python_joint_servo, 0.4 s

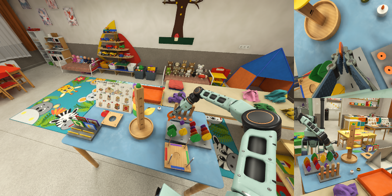R joints 14 76 60 66 -27 66 -66, 565 287 156, -28 49 -82, 96 16 -24, 3. Torso joints 387. Base. Camera -7 179 793, 65 40 -64, 52 -85 0
arm.servo_j([0.247, 1.329, 1.053, 1.149, -0.466, 1.157, -1.159])
arm.gripper.move(0.003)
torso.move(0.387)
base.move(0.000, 0.000, 0.000)

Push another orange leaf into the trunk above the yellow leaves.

arm.servo_j([0.233, 1.374, 1.105, 1.058, -0.336, 1.299, -0.970])
arm.gripper.move(0.000)
torso.move(0.388)
